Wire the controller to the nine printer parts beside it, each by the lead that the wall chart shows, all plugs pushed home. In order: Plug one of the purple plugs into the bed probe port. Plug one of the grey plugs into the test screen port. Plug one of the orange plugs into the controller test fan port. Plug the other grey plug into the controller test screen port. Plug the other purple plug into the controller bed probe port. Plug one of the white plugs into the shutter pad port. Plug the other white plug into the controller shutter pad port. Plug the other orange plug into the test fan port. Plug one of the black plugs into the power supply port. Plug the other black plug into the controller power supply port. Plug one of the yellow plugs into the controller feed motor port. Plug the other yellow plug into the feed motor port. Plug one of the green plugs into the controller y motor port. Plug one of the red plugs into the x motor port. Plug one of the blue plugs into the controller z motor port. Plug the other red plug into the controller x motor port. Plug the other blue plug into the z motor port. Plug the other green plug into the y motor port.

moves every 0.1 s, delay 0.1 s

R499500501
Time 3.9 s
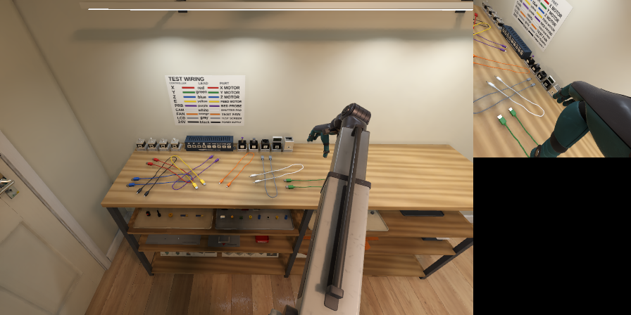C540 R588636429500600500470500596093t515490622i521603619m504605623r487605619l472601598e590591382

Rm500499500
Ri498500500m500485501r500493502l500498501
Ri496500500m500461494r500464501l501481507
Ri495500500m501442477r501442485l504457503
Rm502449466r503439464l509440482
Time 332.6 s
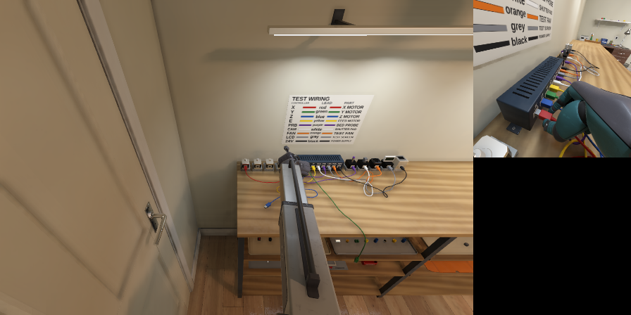C539 R587701469499586550600500502000t516537622i516563622m507532571r492529564l482531557e557654416

Ri501493499
Rl501500501
hold
Rt501510496i501491498
R500500503t502513495i502488497
R499500505m500500499
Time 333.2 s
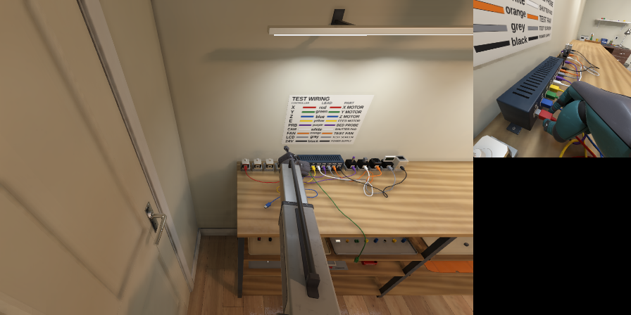C539 R587701469499586550600500502000t516537622i516563622m507532571r492529564l483531557e557654416

R499501506t503516493i503483495
R499501507t503520491i503479494
R498501507t504523489i504476492l501500500
R498501508t505525487i505472490
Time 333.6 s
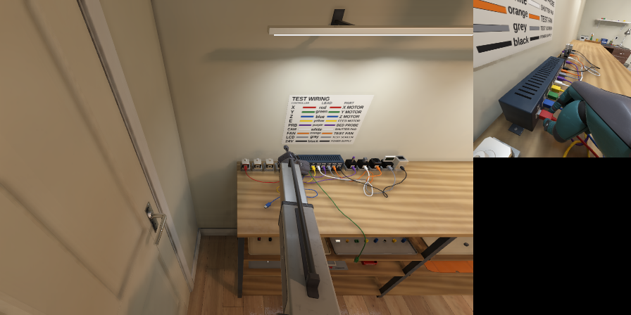C539 R587701470499586550600500501000t515538621i516563622m507532570r492529564l483531557e557654418

R497502509t506527486i506469488
R497502510t506528485i506468487
Rt506527486
Ri505470489
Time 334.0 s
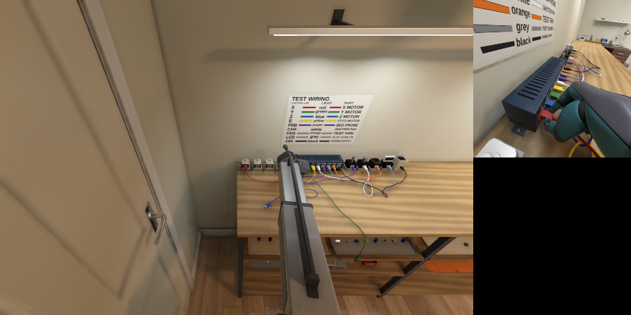C539 R587701472500587550600500501000t515539621i516563622m507532570r492529564l483531557e556654420

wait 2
Rt507525487i505471489
hold
Rt507524488i505471490
Rt507526487i506468488
Rt505520491i504475492r500500499
R498502505t502507497i501491498
R499502504t500499500i500501500r499500500l499500500
R500502502r499500500l499500500
R500499499t501499500r499500500l501500500
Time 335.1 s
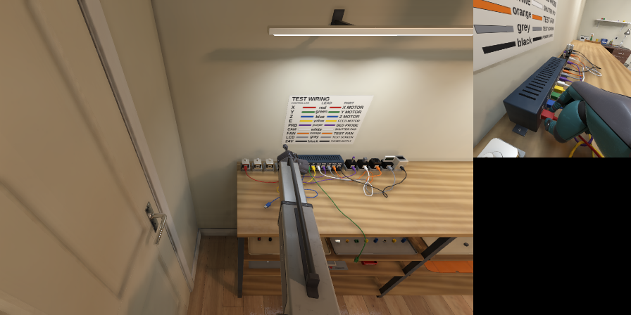C539 R586702473499586550600500501000t514539620i515566623m507532570r492529564l483531556e556655420

R500486492500499500500t500499500i500499500r501500500l501500500
R499474487500497500500t500497500i500502500
R495474483500492500500
R492483482500486500500t501494501m500501507r499501505l500501504
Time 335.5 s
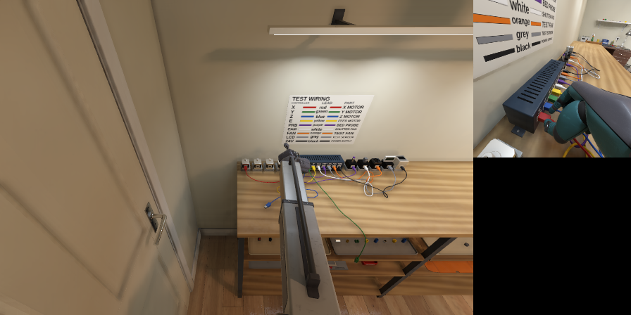C539 R586695468498586550600500505000t514536621i515567623m507532570r492529564l483531556e557647413

R490491483500480500500t501491501i500505500r499501506l500500506
R488497483500476500500t501491501m500503512l500500507
R485500482500473500500i500503500r500500506l500500510
R484501480500471500500i499500500r500500506
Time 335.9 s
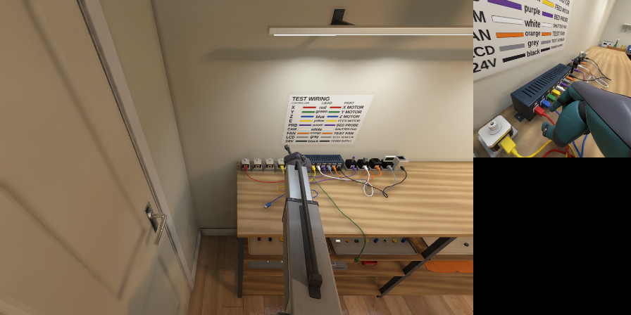C539 R582691462485586548595500530009t515528622i515571623m507533578r491530570l482531562e560645402

R483501480500470500500i500498500m500501503
R483501480500469500500t500499500m500501503r500501502
R483502480500468501500i500499500r500501501l500501502
R483502480500469501500m499501502r500501501l500501502
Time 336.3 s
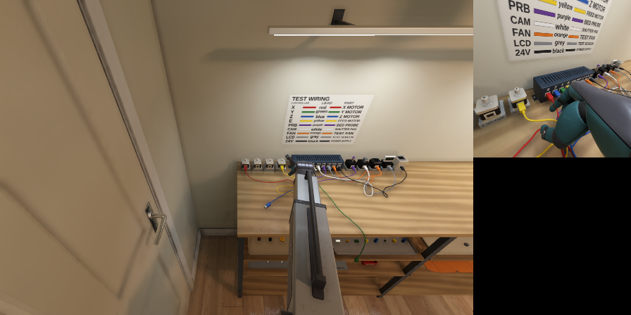C539 R574692453467587537573500568013t515525622i515571623m507536585r492530577l482531569e566645390

R482501482500470501500
R483501483500471501500m500500501
R483501482500470500500
R481502481500469500500
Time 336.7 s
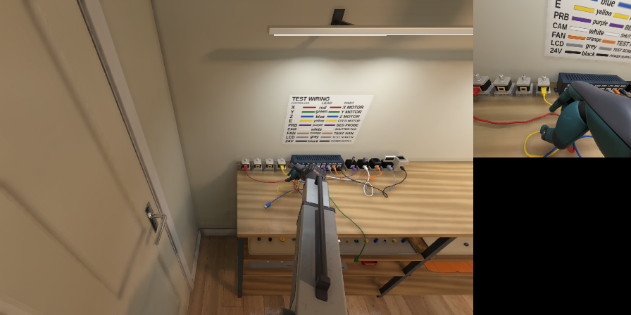C539 R566692444454587519538499593014t515525622i515570623m506536586r492531578l482532570e574645384

R480502481499468501500
R480502481499468501500
R480502482499468501500
R480502482499469501500
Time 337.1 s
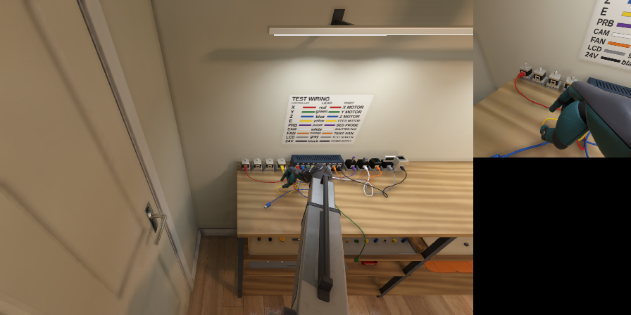C539 R558692434451587497493499600013t515525622i515570623m506536587r492531578l482532570e579646386

R481501483499471501500
R482502483499472500500
R484504485499474500500
R485507486499477500500
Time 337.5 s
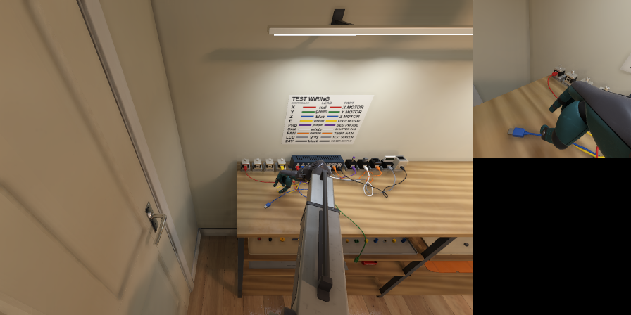C539 R550693426457587477452499588013t515525622i515570623m506536587r492531578l482532570e580646392

R489512490499484500500
R493515495498491501500
R497511499499496501500
R499505500499498500500
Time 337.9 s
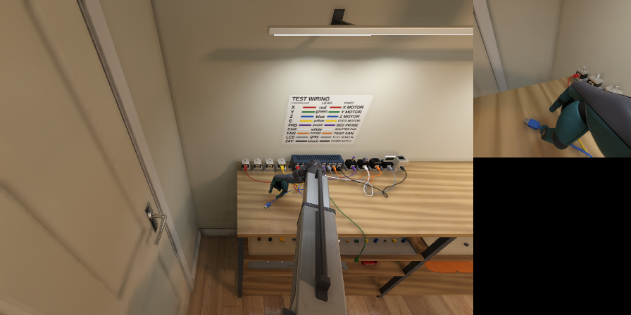C539 R545697421463587466432500573013t515525622i515570623m506536587r492531578l482532570e578650397

hold
hold
hold
R496509496500501500500
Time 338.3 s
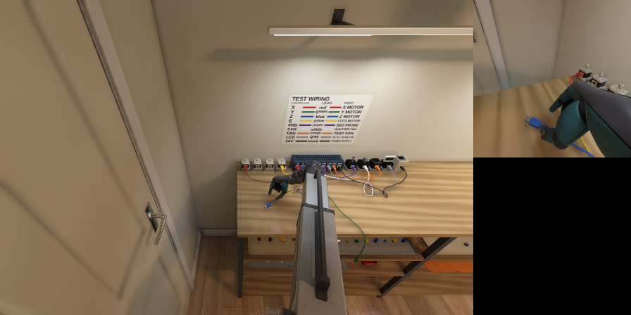C539 R545699421464586465431500572013t515525622i515570623m506536587r492531578l482532570e578651397

R492517492500502500500
R491519491500502500500
R492516493t500502500i500495500
R494514495500501500500t500505500i501492499
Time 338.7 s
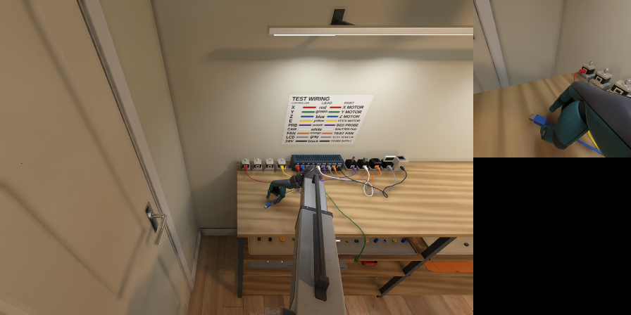C539 R542705417463586466432500574013t515525622i515570623m506536587r492531578l482532570e575657393

R496511497t500508500
R498507499t500510500
R500505500t500504500
R500502501t499504500i500496499
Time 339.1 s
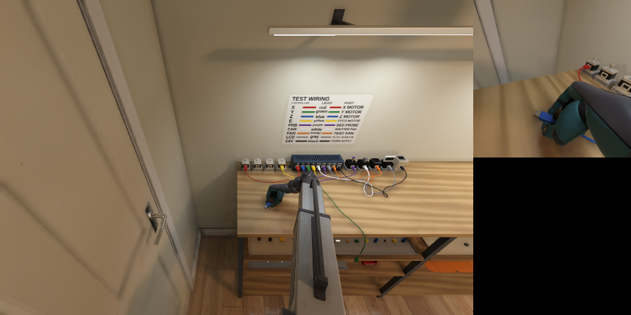C539 R541709416463586466433500574002t516532622i516563622m506536587r492531578l482532570e574660392

Rt499502499i500502500
Rt500509497i501495499m500499497r500499497l501500498
Rt500516493i502489497m500498496r500499496l502499496
Rt500515494i502485496m500498496r500499496
